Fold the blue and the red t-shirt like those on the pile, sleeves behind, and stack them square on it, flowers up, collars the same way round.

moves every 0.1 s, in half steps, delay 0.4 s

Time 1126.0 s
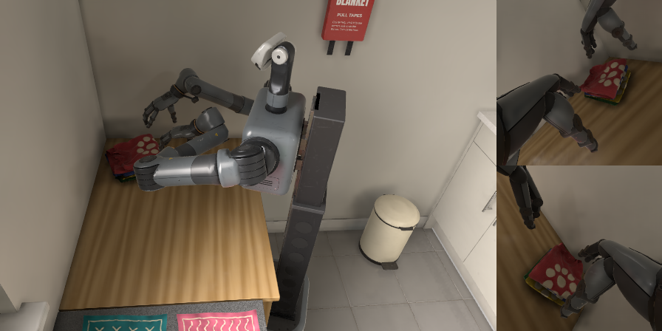C540 R422733591483599502414486451096t517487622i529606623m506607624r482607621e529728617 L445736554483598502597518485096t516513622i529398625m506393625r482393621e440692466

hold
hold
hold
hold
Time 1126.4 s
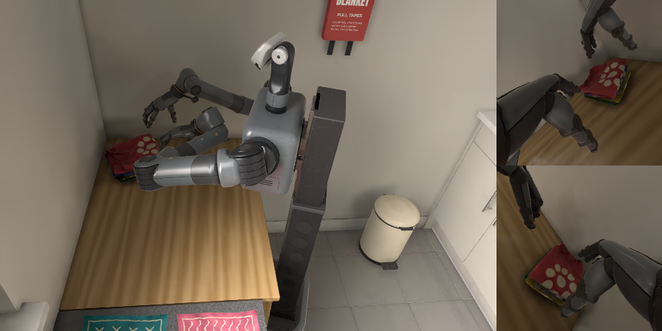C540 R422733591483599502414486450096t517487622i529606623m506607624r482607621e529728617 L445736554483598502597518485096t516513622i529398625m506393625r482393621e440692466

hold
hold
hold
hold
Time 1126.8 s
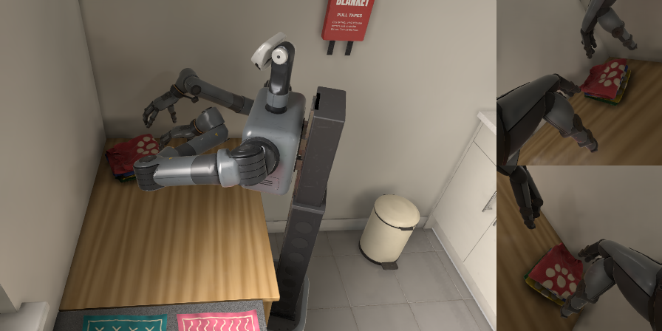C540 R422733591483599502414486450096t517487622i529606623m506607624r482607621e529728617 L445736554483598502597518485096t516513622i529398625m506393625r482393621e440692466

done
